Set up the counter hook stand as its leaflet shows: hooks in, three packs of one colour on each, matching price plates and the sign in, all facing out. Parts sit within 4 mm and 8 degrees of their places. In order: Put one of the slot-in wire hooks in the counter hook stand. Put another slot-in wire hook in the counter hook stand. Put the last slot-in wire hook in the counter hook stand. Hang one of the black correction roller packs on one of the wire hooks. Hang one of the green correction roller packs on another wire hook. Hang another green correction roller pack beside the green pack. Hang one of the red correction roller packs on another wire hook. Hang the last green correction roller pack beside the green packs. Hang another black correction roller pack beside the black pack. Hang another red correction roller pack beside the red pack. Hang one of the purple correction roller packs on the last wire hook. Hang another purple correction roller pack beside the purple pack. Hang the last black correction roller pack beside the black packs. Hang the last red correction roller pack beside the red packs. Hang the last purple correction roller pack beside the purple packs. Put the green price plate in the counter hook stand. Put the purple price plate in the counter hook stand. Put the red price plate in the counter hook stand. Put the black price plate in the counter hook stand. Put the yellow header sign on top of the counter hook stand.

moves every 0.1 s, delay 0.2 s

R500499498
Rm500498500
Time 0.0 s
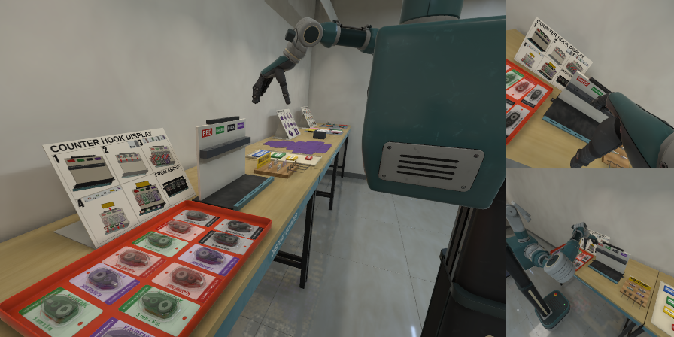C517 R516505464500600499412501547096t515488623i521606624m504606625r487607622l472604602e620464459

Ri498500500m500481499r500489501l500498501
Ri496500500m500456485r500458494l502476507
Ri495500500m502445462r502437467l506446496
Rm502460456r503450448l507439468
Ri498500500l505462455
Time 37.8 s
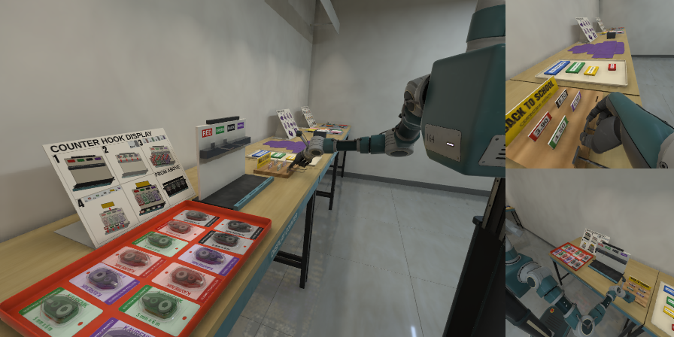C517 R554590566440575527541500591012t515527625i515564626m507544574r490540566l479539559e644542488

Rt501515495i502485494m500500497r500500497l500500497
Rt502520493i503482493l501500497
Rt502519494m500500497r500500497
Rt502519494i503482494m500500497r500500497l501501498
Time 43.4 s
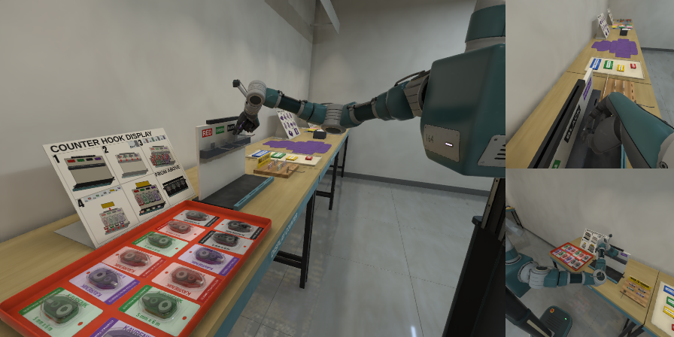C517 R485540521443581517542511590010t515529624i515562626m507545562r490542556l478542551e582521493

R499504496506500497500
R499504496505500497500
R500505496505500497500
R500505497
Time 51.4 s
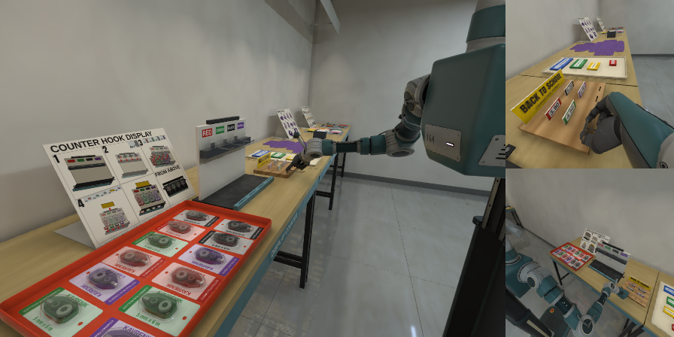C517 R549590555440575527541500591009t515529624i516562625m506544570r490540562l479540555e644542488

R501498499
R501491499m500500497r500501497l500500498
R501482498e504489506
R500472497t502518494m500500497r500501498l500501498e504485508
R498468497e502485508
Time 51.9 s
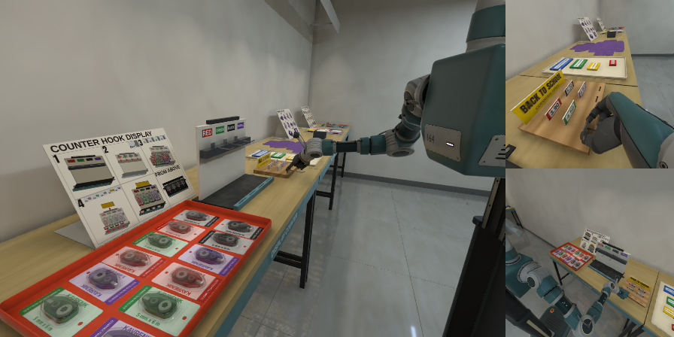C517 R549588555440575527541501591009t515529624i515562625m507544566r490541558l479540553e645540489

R491467496499500500500
R482468494498500499500m500501499r499501499l500501499
R468466491497500499500
R459464490497500499500e466480520
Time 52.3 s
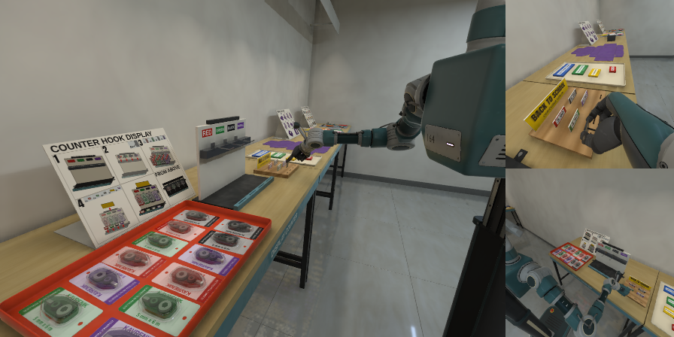C517 R547576554440575526541501591009t515529624i515562625m507544564r490541557l478541551e644535492

R456464489497500500500e463477520
R460465490497500499500e463480516
R462466490497500499500e459501506
R461464490497500500500e451521496
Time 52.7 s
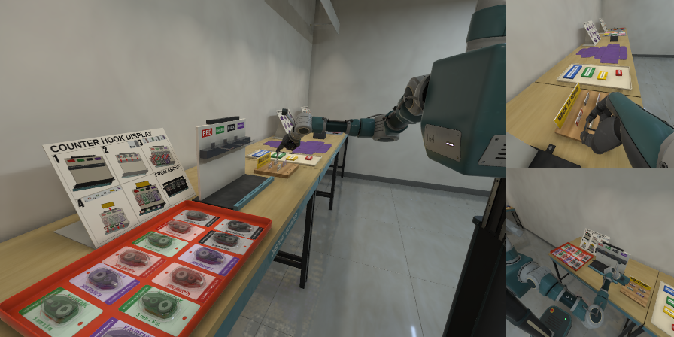C517 R531562550441577524542504591009t515529624i515562625m507545563r490542556l478542551e629527499

R457465488496499500500e443522492
R454463488496499500500
R455462488497500500500
R460465489497500500500
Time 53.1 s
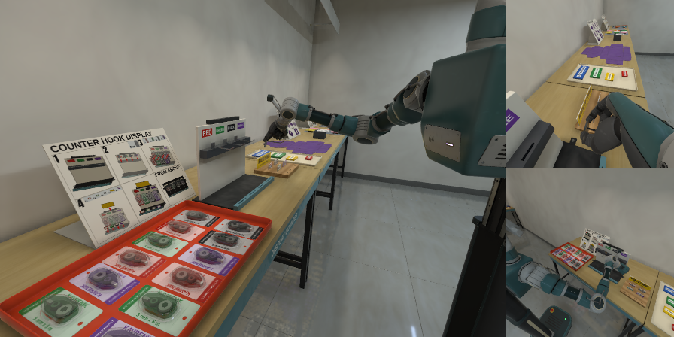C517 R514548546442579520542508591009t515529624i515562625m507545563r490542556l478542551e607533497

R467471491498500500500
R475481493498500500500
R483492495
R490503498
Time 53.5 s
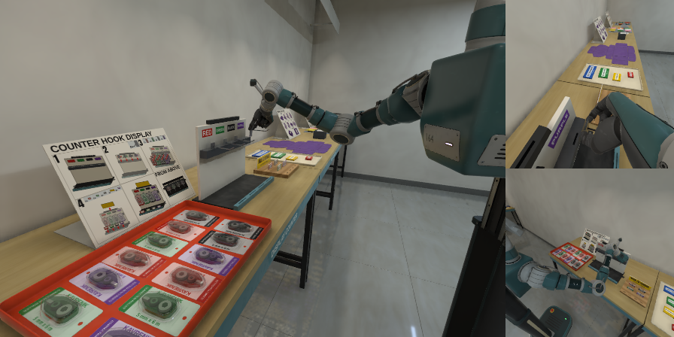C517 R498536541443580517542511590009t515529624i515562625m507545563r490542556l478542551e588530493

R495509499
R498507499
hold
hold
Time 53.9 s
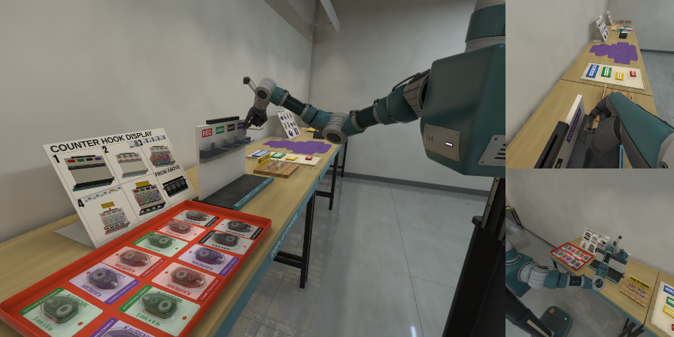C517 R494537541443581516542512590009t515529624i515562625m507545563r490542556l478542551e585530492

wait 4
R502499499
R502501499
R502502499
R501502499
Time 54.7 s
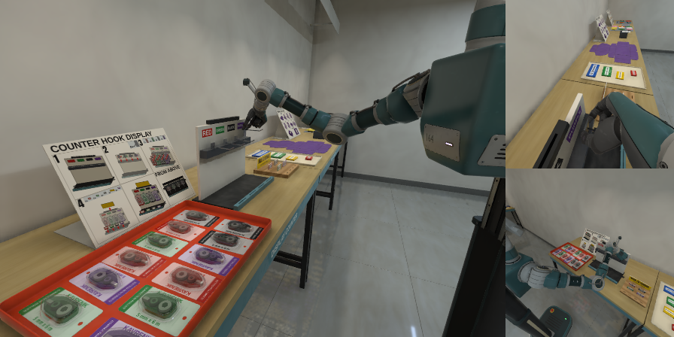C517 R494538541443580516542511590009t515529624i515562625m507545563r490542556l478542551e586530492

R501502499
R501502499
R500502499
R500501499t503518495r500501499
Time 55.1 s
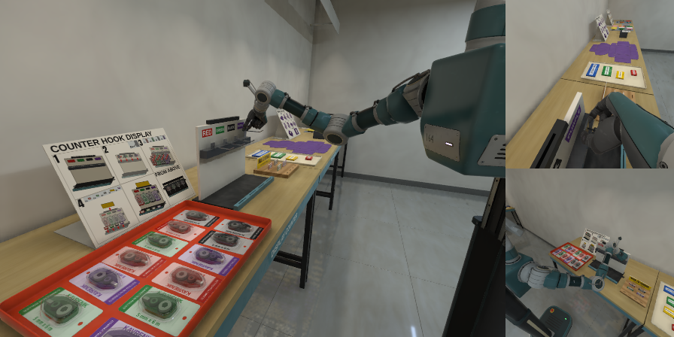C517 R494539541443580516542512590009t515529624i515562625m507545563r490542556l478542551e586531491

R501501499
hold
R502500500501501499500
R501501499502501498500
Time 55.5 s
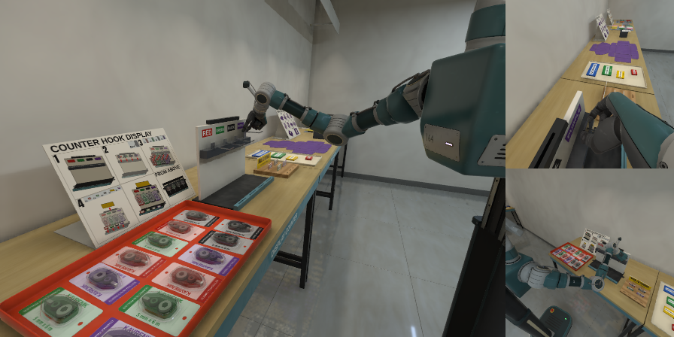C517 R494540541443580516542512590010t516529624i515562625m507545563r490543556l478542550e586531491

R500503497504500498500
R499504496506500497500
R499504496506500497500
R499504495505500497500
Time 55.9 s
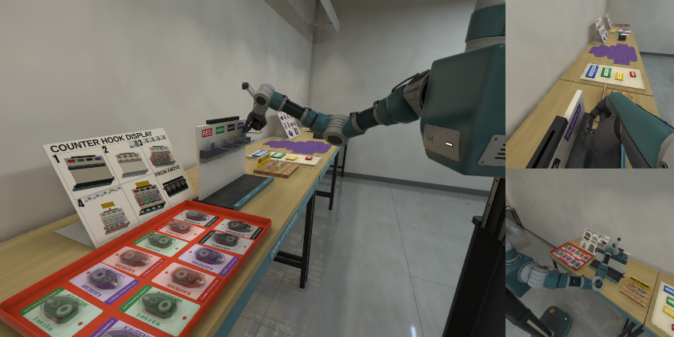C517 R494541541445581521543506590010t516529624i515562625m507545563r490543556l478542550e586532491

R500505496504500498500
R501506497503500499500
R501505499
R501505499
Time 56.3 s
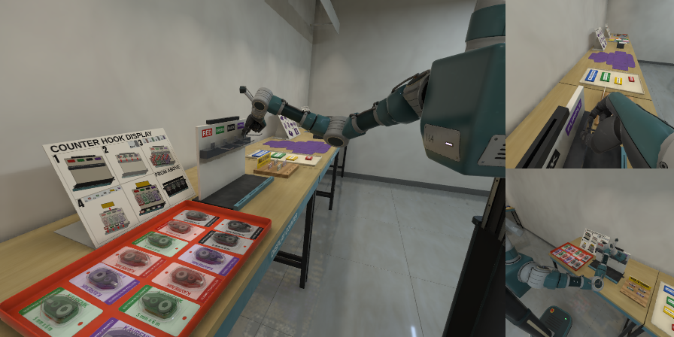C517 R494544540448581526543499590010t516529624i515562625m507545563r490543556l478542550e586533490

R501504499
hold
hold
R501500498
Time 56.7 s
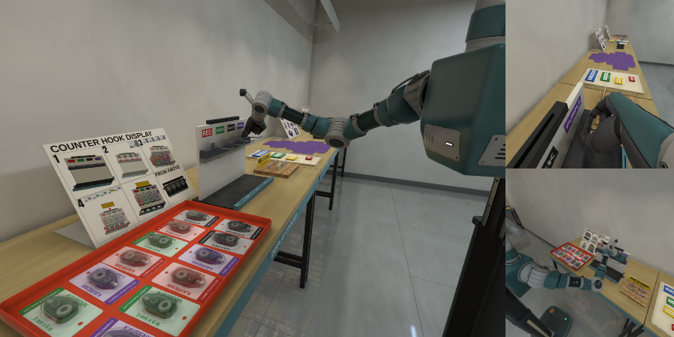C517 R494546540448581526542499591010t516529624i515562625m507545563r490543556l478542550e586534490

hold
Rt501514496i502487496
Rt500505499i501495499
Rt500499500i500501500
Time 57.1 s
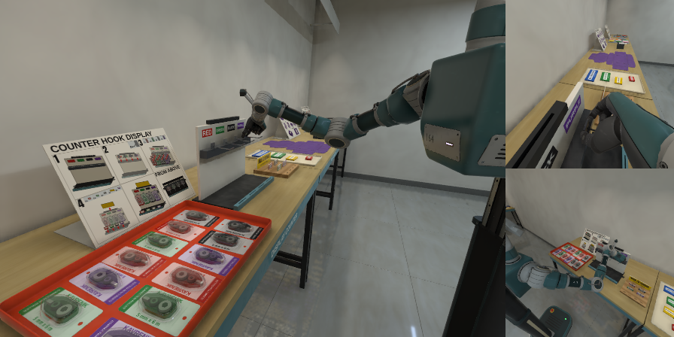C517 R494546540448581526543499590012t516528624i515564625m507545563r490543556l478542550e586534490

Rt500499500i500501500
Rt500498500i500501500
Rt500498500i500502500
Rt500496500i500504500
hold
Rt500498500i500503500m500499505r500499504l501498502
Rm500500506r500499503l501498505
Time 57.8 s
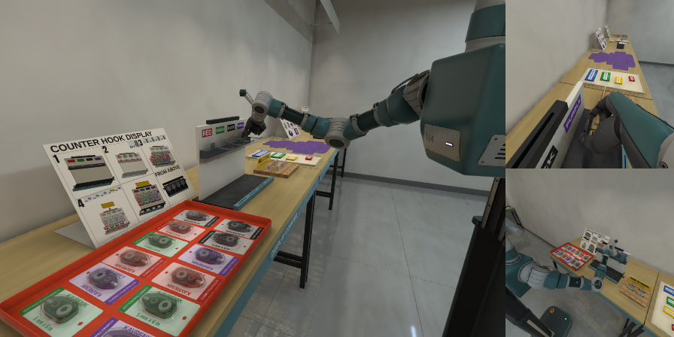C517 R494546540448581526543499591016t516525624i515567625m507545563r490543556l478542550e586534490

Rm500500506r500498507l500499504
Rm500500503r500499504l500499506
Rm500500502
Rm500500502r500500502l501500504
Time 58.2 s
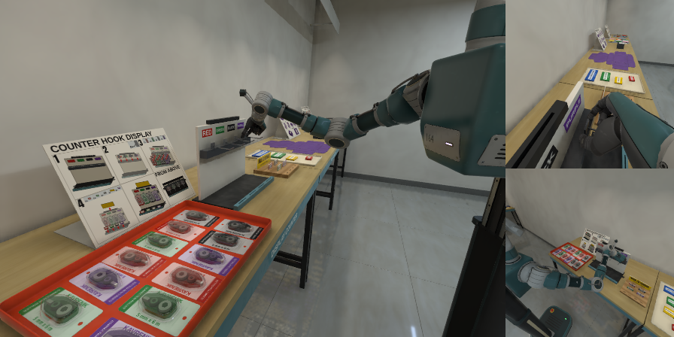C517 R494546540448581526543499591018t516523624i515569625m507544569r490541561l478540555e586534490

Rr500500502
R502497499m500500502r500500502
R507489496m499500502r500500502
R513480491t500497500i500503500e509493507
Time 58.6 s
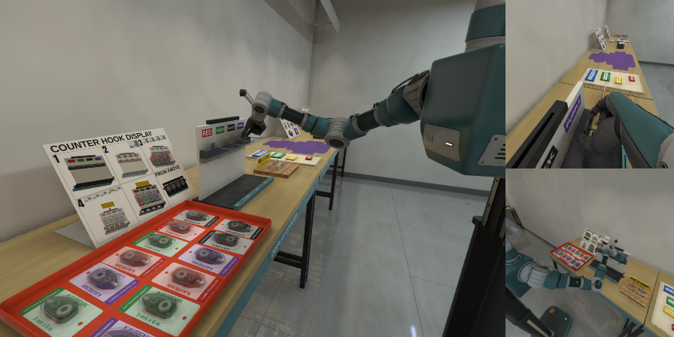C517 R494546540448581526543499591018t516523624i515569625m507544572r490541564l479539559e586534490

R517475484501496499500t500492500i500509500m500500502
R518476476503491498500t500491500i500510500
R514484467506483496500
R510492459508477495500
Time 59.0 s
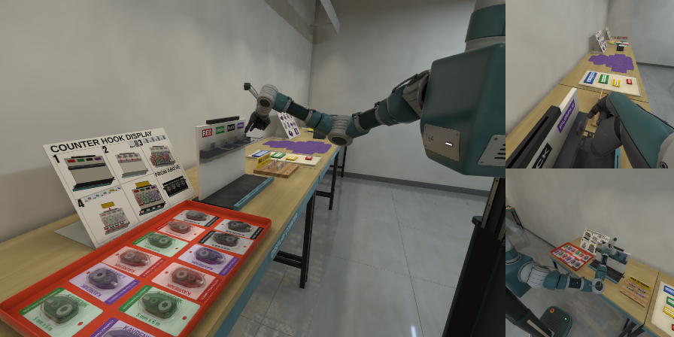C517 R500537535447581524537497593029t515517624i515577626m506544574r490541566l479539560e593532494

R507497452509471494500e538492511
R507498448510467493500e540485512
R506500445511465492500e537481511
R504501444511465492500e533478510
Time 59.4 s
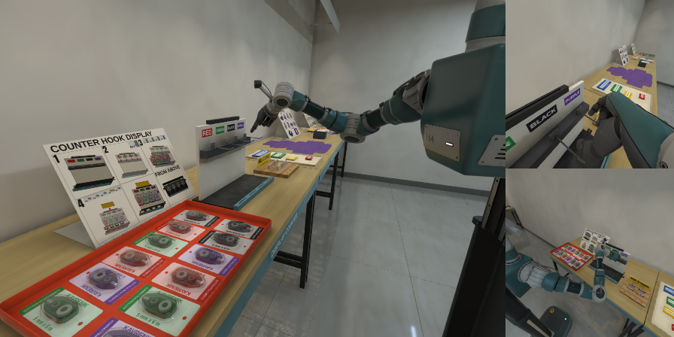C517 R504536516446583515500483598033t515514624i515580625m506544574r490541566l479539560e607529499

R501504444510465492500
R499508444510464492500
R496512444509464493500
R494515445508465493500
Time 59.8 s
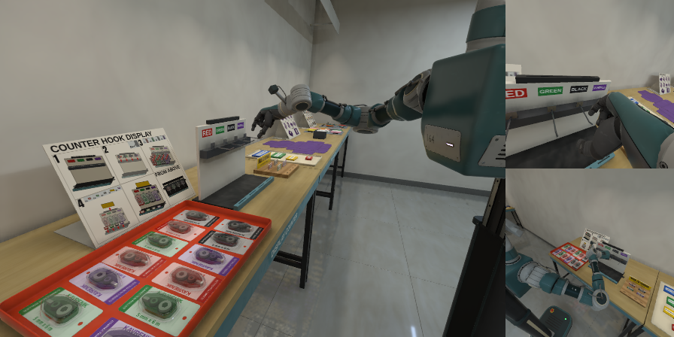C517 R506538493452588502452471583033t515514624i515580625m506544574r490541566l479539560e617521502

R491518446508466492500
R488521447508466492500
R485524447507466492500
R484527449506467492500
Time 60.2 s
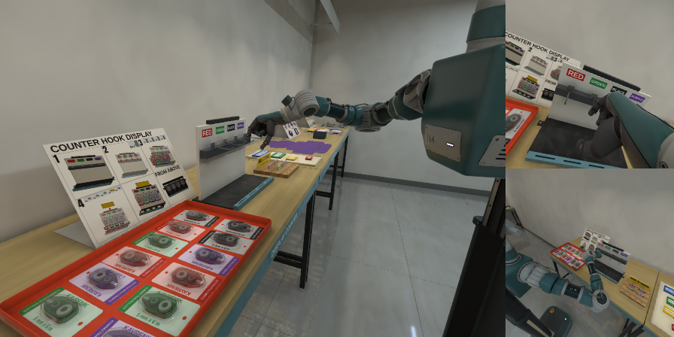C517 R504545471463593492417470546033t515514624i515580625m506544574r490541566l479539560e616523501

R483528449507467493500
R482528449508467494500
R482527448510467496500
R483527448511467497500
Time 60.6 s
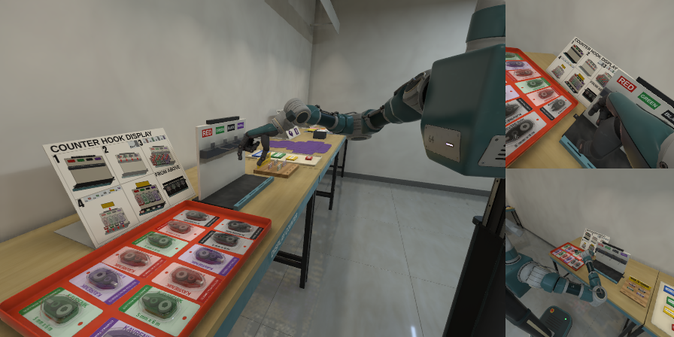C517 R499557450477597489403477501033t515514624i515580625m506544574r490541566l479539560e604531497

R484527448512467499500
R484526448513467500500
R485525449515467502500
R486523450516467504500
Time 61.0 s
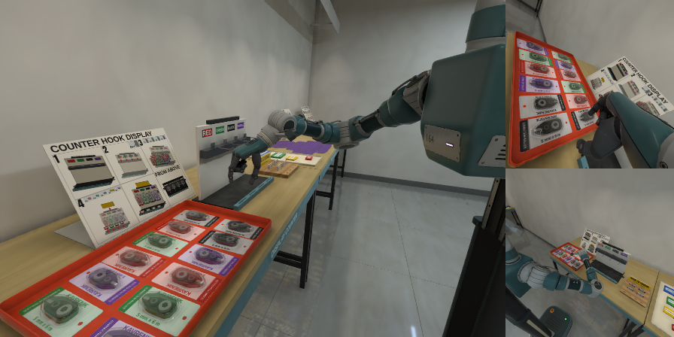C517 R493568429483599496413483453033t515514624i515580625m506544574r490541566l479539560e588538489

R488522452515468505500
R489521455514469505500
R491521462513474505500
R493520471510480505500
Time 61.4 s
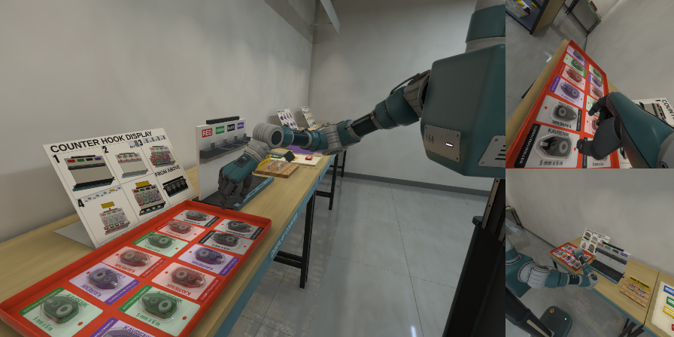C517 R487578410476597508444493417033t515514624i515580625m506544574r490541566l479539560e574541479

R497520483506488503500
R500518492
R501511497500498500500
hold
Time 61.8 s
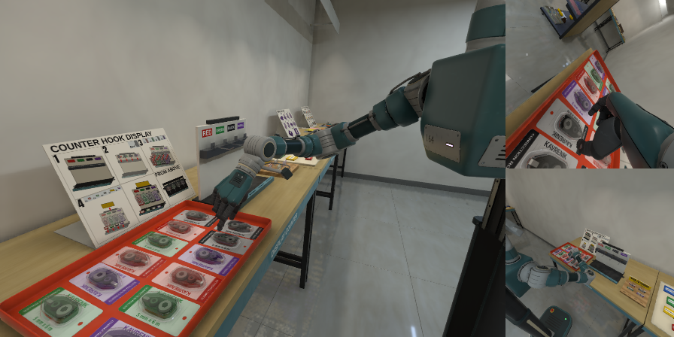C517 R485586403469594512462500408033t515514624i515580625m506544574r490541566l479539560e569543473

R500500499500500501500
hold
hold
hold
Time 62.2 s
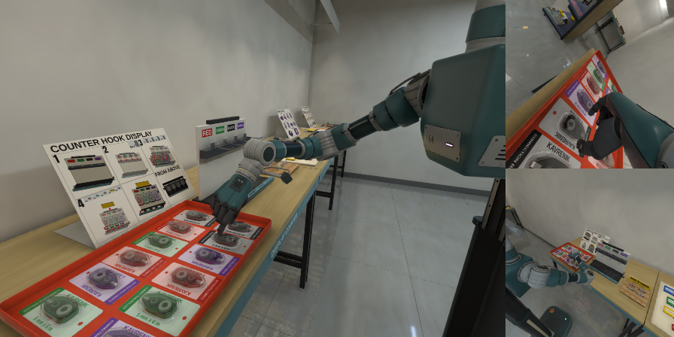C517 R485587402469594512462499407033t515514624i515580625m506544574r490541566l479539560e569543473

hold
hold
R501500500
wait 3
R501505499
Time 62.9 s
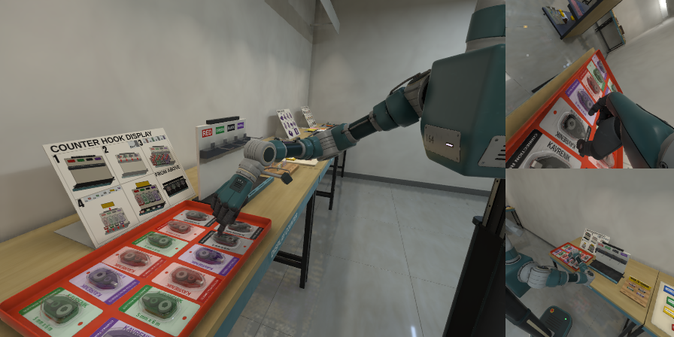C517 R485587403469594512462499407033t515514624i515580625m506544574r490541566l479539560e569543473

R501512499
R501516499
R501516499
R502515499
R502512499
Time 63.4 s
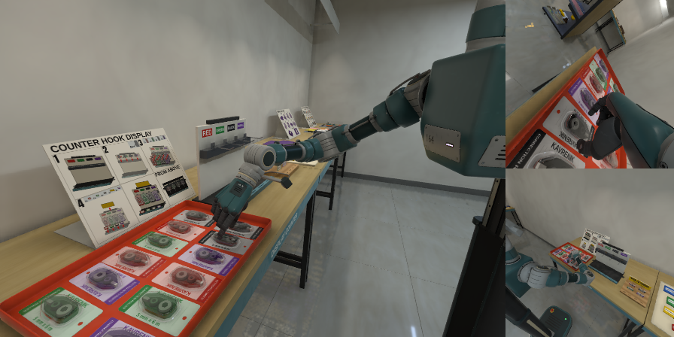C517 R485592403469594512462499407033t515514624i515580625m506544574r490541566l479539560e570545472

R502507499
R501503499
hold
hold
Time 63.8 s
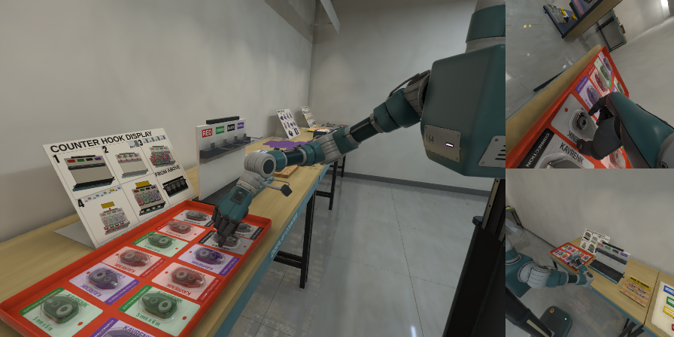C517 R486596403469594512462499407033t515514624i515580625m506544574r490541566l479539560e571547472

Rt500504500i500497500
Rt500506500i500495500
hold
Rt500499500i500495500
Rt500504499
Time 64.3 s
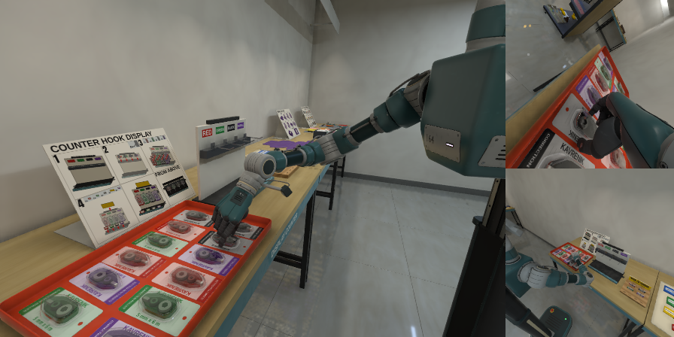C517 R486596403468594512462499407029t515517624i515577626m506544574r490541566l479539560e571547472

Rt500512498i501488498m500500497r500500498l500500498
Rt501521496i502482496r500500497
Rt501521496i502481495m500500497l501500497
Rt502520496i502481496m500500497r500500497
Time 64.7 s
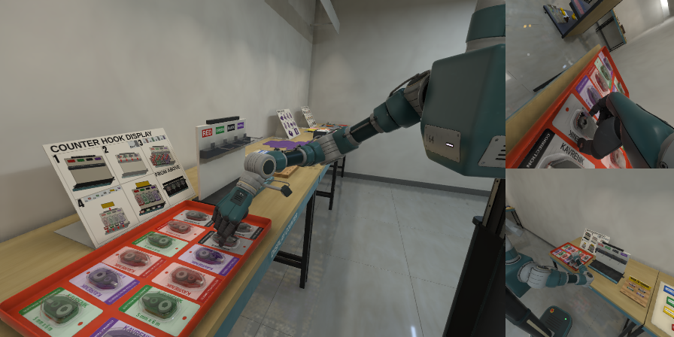C517 R486596403468594512462499407024t515520624i515573625m506544572r490541564l479539558e571547472

Rm500500497r500500497l501501498
Rm500500497l500500498
Rm500500497r500500497l500500498
hold
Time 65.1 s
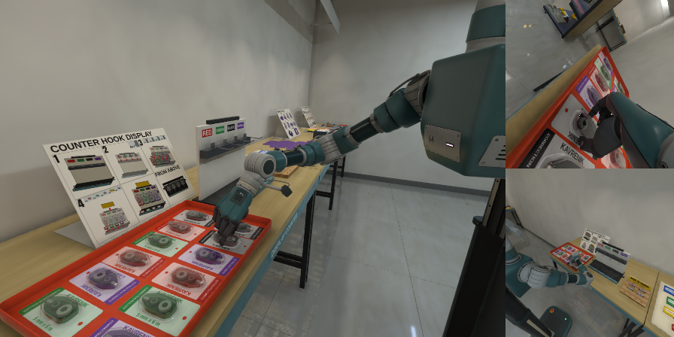C517 R486596403468594512462499407023t515520624i515573625m507544568r490540560l479540555e571547472

Rm500500497r500501497l500501498
hold
R501498499m500500497l500501498e498496502
R501491499
R501481500500501500500i502481495m500501498r500501499l500501498
R502473503499504500500
